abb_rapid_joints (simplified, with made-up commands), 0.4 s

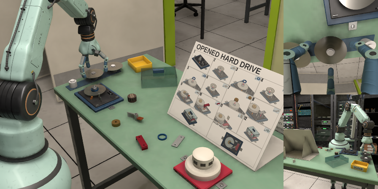R joints -18 30 92 -4 49 -100, 492 162 49, 0 0 -100, -50 87 0, 102, tips 0 -59 146, 51 29 146, -51 30 147. Torso joints 227. Base. Camera -558 -813 748, 71 48 -51, 53 -85 -6
MoveAbsJ [-17.7,29.6,91.8,-3.8,49.5,-100.1], v10, fine, tool0;
g_MoveTo 101.7;
Set_thumb [0.0,-58.9,146.4];
Set_index [50.9,29.4,146.5];
Set_middle [-50.9,29.6,147.0];
Set_torso [226.8];
Set_base [0.0,0.0,0.0];

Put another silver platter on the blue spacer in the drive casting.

MoveAbsJ [-17.6,30.8,92.1,-3.9,47.8,-100.1], v40, fine, tool0;
g_MoveTo 102.0;
Set_thumb [0.0,-59.1,146.3];
Set_index [51.2,30.1,147.1];
Set_middle [-51.2,29.9,147.0];
